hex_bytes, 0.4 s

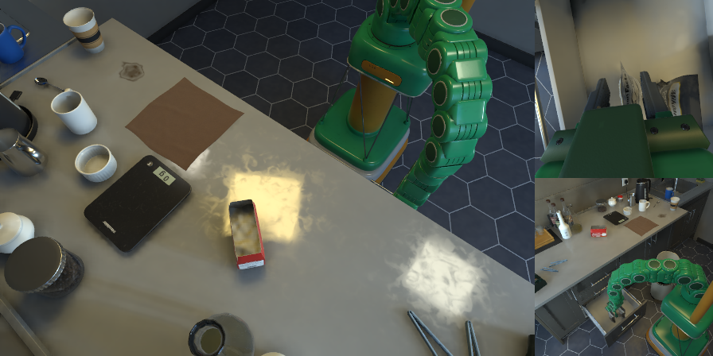R 383 1267 392, -33 85 -41, -78 0 63, 46. Camera 1674, -1 88 48, 100 1 0

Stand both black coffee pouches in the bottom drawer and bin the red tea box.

A637F34048297EE7A46A0
